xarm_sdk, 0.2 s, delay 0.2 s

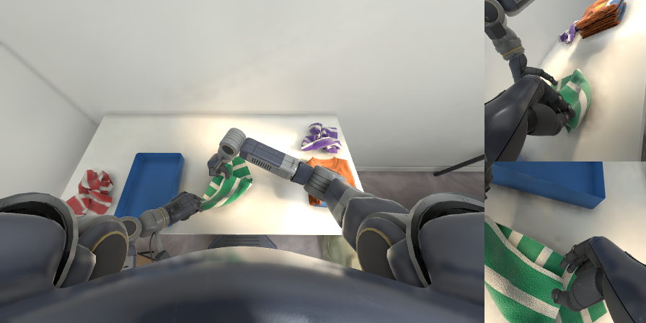R 372 86 86, -23 -23 -95, 41 86 -31, 35, tips 15 22 125, 21 72 126, 4 72 125, -13 73 122, -28 75 109. L 219 161 123, 16 -18 -97, -64 73 -24, 0, tips 13 -50 121, 22 -50 126, 2 -49 126, -13 -47 122, -27 -49 109. Base. Head 0 62. Camera 96 1 730, 47 0 -88, 0 -100 0
right.set_servo_cartesian([371.5, 85.8, 85.6, -162.0, -5.8, 152.4])
right.set_gripper_position(313)
right.move_thumb(15.2, 21.8, 124.8)
right.move_index(20.9, 72.1, 125.8)
right.move_middle(3.8, 72.2, 125.4)
right.move_ring(-12.6, 73.4, 121.9)
right.move_little(-27.5, 74.9, 109.1)
left.set_servo_cartesian([219.5, 160.7, 122.6, -166.0, -0.1, -138.5])
left.set_gripper_position(0)
left.move_thumb(13.2, -50.3, 121.4)
left.move_index(21.7, -49.9, 125.5)
left.move_middle(1.7, -48.6, 126.2)
left.move_ring(-12.7, -46.8, 121.8)
left.move_little(-27.2, -48.7, 109.3)
base.move(0.0, 0.0, 0.0)
head.move(-0.1, 61.9)

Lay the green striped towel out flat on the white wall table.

right.set_servo_cartesian([366.4, 86.9, 43.6, -160.1, -5.8, 152.6])
right.set_gripper_position(312)
right.move_thumb(15.3, 21.7, 124.9)
right.move_index(20.8, 72.3, 125.8)
right.move_middle(3.8, 71.9, 125.7)
right.move_ring(-12.6, 73.3, 121.9)
right.move_little(-27.5, 74.8, 109.1)
left.set_servo_cartesian([219.2, 160.7, 122.6, -166.0, -0.1, -138.5])
left.move_thumb(19.3, -77.3, 105.1)
left.move_index(18.6, -28.2, 114.5)
left.move_middle(5.4, -37.1, 119.1)
left.move_little(-27.1, -48.7, 109.3)
